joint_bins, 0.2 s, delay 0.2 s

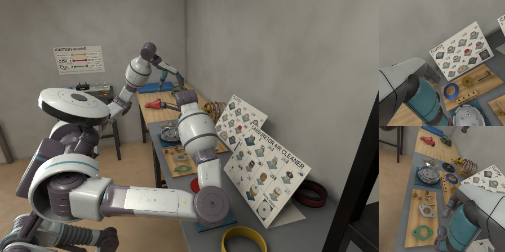R joints 120 29 -53 115 -91 93 -154, 595 50 226, -11 -5 -99, 49 86 -10, 11, tips 24 35 133, 26 79 135, 9 54 93. L joints 118 61 -28 107 76 -115 31, 644 422 374, 0 0 -100, -100 0 0, 119, tips 21 14 152, 30 -130 154, 6 -130 154. Torso joints 280. Base. Camera 276 -925 774, 31 85 -43, 94 -34 -1

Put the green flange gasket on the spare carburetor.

119 132 121 134 120 120 127 21 128 132 128 128 128 128 128 128 128 128 128 128 128 128 128 128 255 128 128 128 128 128 128 128 128 128 129 128 128 128
